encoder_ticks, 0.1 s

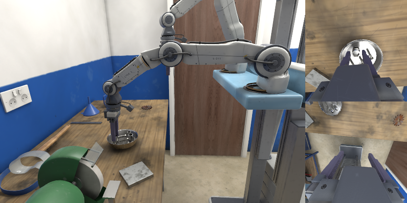R joints -16 12 114 0 54 15, 628 -89 1220, 0 0 -100, 0 -100 0, 80. L joints -7 78 46 0 52 7, 881 110 950, 6 0 -100, 0 -100 0, 36. Torso joints 893. Camera 602 857 1379, 11 -94 -32, -99 -10 -5
1872,2187,3344,2048,2662,2224,80,1966,2935,2571,2044,2644,2132,36,893

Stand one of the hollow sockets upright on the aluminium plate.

1872,2187,3344,2048,2662,2224,80,1966,2940,2567,2045,2642,2132,36,893
